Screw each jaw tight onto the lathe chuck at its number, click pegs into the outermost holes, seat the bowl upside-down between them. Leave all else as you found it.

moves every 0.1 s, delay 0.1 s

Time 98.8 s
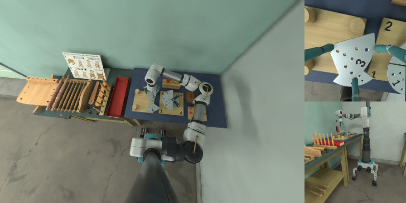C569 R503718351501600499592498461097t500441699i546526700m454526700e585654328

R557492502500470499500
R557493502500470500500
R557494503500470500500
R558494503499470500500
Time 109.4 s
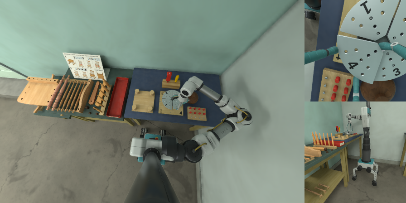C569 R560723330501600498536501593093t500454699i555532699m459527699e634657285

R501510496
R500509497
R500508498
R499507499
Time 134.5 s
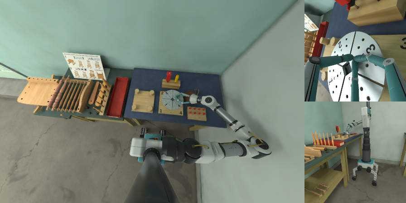C569 R559725351431560541551580469001t500488699i504502699m495502699e646660242

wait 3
R499499499
R499500499
R498500499t500506498i497495498m503496498
R498500499
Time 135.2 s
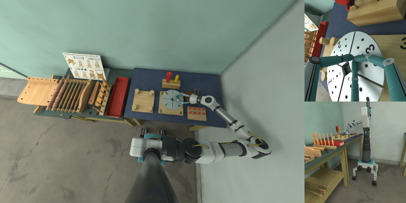C569 R559725351431560541551580469001t500488699i504502699m495502699e646660242

R498500499
hold
hold
Rt500503499i498498499m501499499
Rt500501500i500501500m500501500
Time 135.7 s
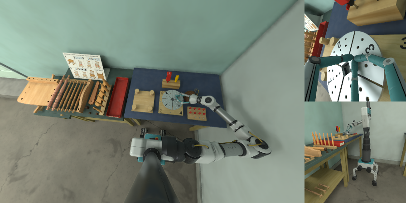C569 R559726351431560541551580469001t500488699i504501699m495501699e646661242

Rt500499500i501501500m499501500
Rt500499500i502501500m498501500
Rt500498499i503502500m497502500
Rt500498500m496502501
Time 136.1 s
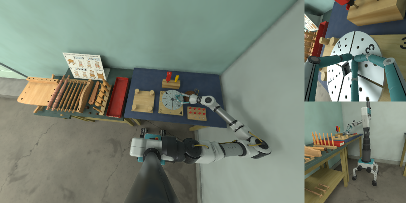C569 R559726351431560541551580469003t500486699i505501698m495501698e646661242

Rt500498500i504503501m496503501
Rt500499500
Rt500502499i504503501m497504501
R498498500t500504500i503504502
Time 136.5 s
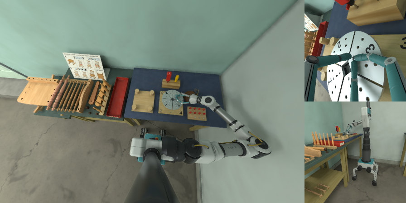C569 R559726351431560541551580469007t500484699i507501698m493501698e646661243

R499497500
Ri503504502m497504502
hold
R498498499
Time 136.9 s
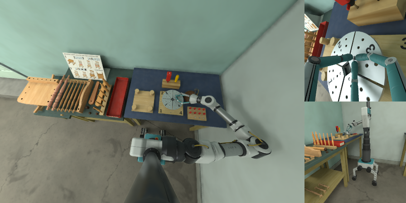C569 R559725351431560541551580469007t500487699i508503699m492503698e646660243

hold
Ri501503500
hold
hold
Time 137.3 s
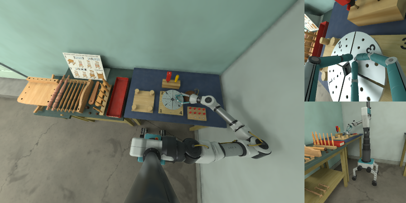C569 R559725351431560541551580469009t500487699i510504699m491504699e646660242

R499498499i500502500
Rm499502500
R500497499i499501500
R502496498m500501500
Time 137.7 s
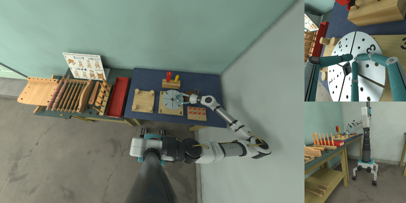C569 R559725351431560541551580469009t500487699i509505699m490504699e646660242

R504494496
R506492495i501500500m499500500
R507491494t500499500i503501500m498501500
R507489494
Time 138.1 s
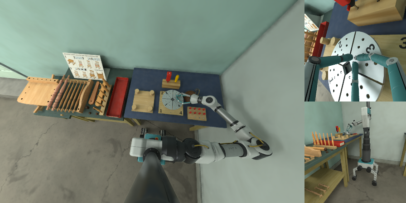C569 R561724350431560541551580469010t500487699i509505699m490505699e646660241

R505485495500500498500
R501481497498500497500m499501500
R496482500495500492500
R493486502492500487500
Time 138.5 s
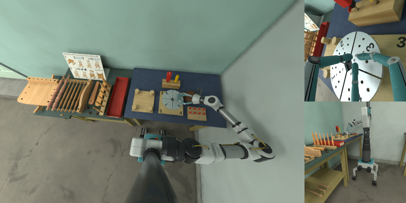C569 R563720349432561541552579469014t500487699i512506699m488506699e646658238

R491491504489500481500e499498535
R491494505486500477500i501501500e496496548
R490495507485500475500e493494558
R490496507484501474500e488491566
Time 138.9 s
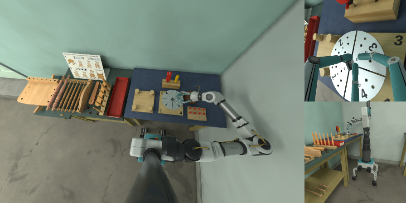C569 R561718349443575534564566462015t500487699i512506699m488507699e645658247

R490496508485501473500e484488569
R489496507485501473500
R489497507485500473500
R488498506485500474500
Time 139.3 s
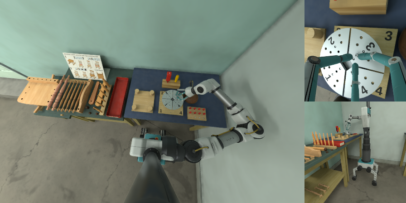C569 R560718350466592520579539453015t500487699i513507699m488507699e641655269

R489499505486500476500
R490500504488500479500
R493502503492500485500
R496505501495500490500
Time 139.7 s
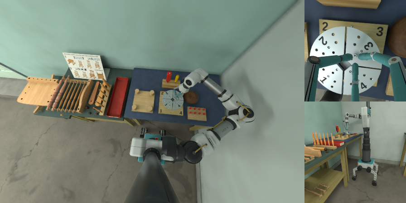C569 R559719351492600505585510449015t500487699i513507699m488507699e631650289

R498504500
hold
hold
hold
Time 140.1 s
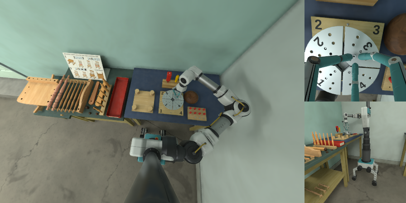C569 R559720351500600500586500449015t500487699i513507699m488507699e627649295

hold
R497503499t500495500i503502500m497502500
R497507499
R497511499
R498512499
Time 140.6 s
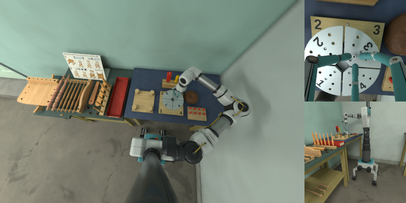C569 R558721351500600500586500449021t500482699i515509699m486508699e627649295

R498510499
R499507498
hold
hold
